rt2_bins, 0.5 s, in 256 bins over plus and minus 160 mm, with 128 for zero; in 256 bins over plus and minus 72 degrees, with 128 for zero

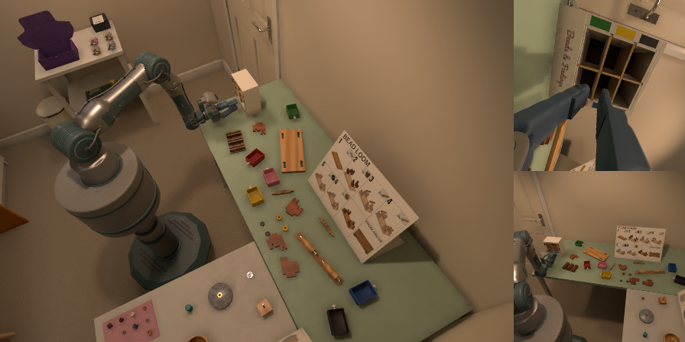R 731 -95 93, 88 -47 3, -2 1 100, 18. Base. Camera -55 -995 1164, 39 41 -82, 61 -78 -10

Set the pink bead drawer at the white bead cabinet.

0 124 115 134 124 132 121 91 128 128 128
